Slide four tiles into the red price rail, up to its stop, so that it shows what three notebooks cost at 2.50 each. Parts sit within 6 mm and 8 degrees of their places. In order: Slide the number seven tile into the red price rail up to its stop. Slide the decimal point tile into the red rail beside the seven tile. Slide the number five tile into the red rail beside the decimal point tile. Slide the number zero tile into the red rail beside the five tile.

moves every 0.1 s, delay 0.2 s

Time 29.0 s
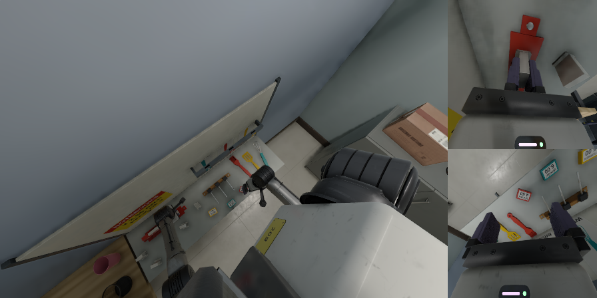C568 R541709275491597480404486476094e598645225 L426751241500600500563500422014e467657189

L472500478
L476500481
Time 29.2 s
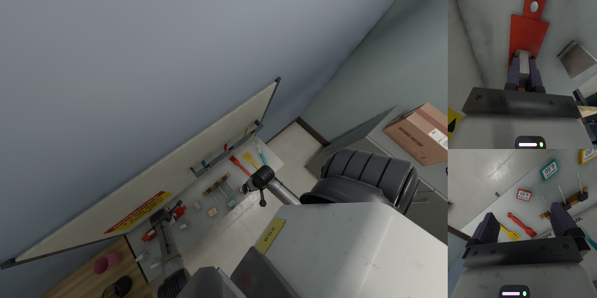C568 R541709275490597479404486476094e598645225 L421750237500600500563500422014e464657186

L483500487
L490500493
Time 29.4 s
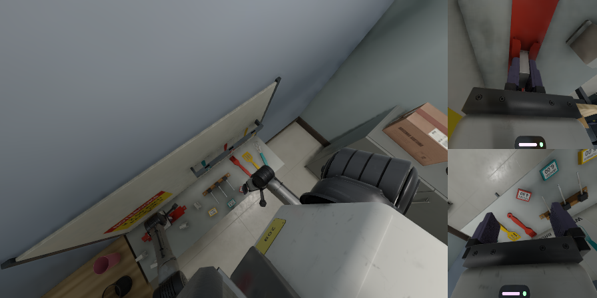C568 R541709275491597479404486476094e598645225 L415750233500600500563500422014e461656185

L496500497
hold
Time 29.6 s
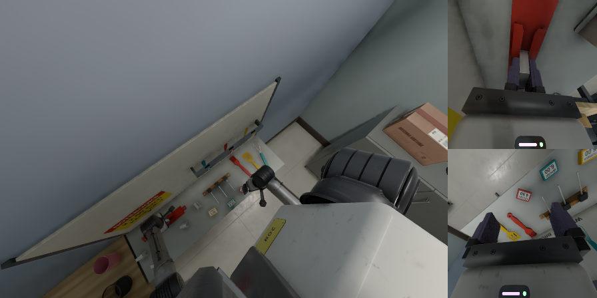C568 R541709275491597479404486476094e598645225 L412750230500600500563500422014e458656184

hold
L499500500
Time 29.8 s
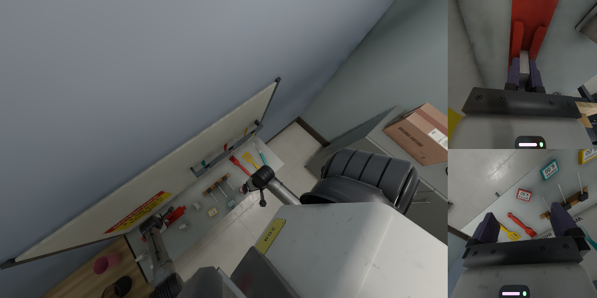C568 R541709275491597480404486476094e598645225 L412750230500600500563500422014e458655183

hold
hold
hold
L500500500
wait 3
L500500500500500500510
L499500500
hold
